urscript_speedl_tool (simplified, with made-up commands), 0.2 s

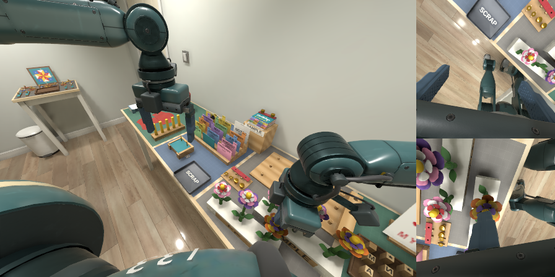R 171 355 141, 0 100 0, -34 0 -94, 0. L -99 210 294, 0 100 0, 94 0 -34, 110. Base. Camera 550, 0 62 79, 100 0 0

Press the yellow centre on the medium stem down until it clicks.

right: speedl(in_tool([0.000, 0.001, 0.034, 0.00, 0.00, 0.00]), a=5)
right: rq_move(255)
left: speedl(in_tool([0.000, 0.000, 0.000, 0.00, 0.00, 0.00]), a=5)
left: rq_move(0)
set_base([0.000, 0.000, 0.00])
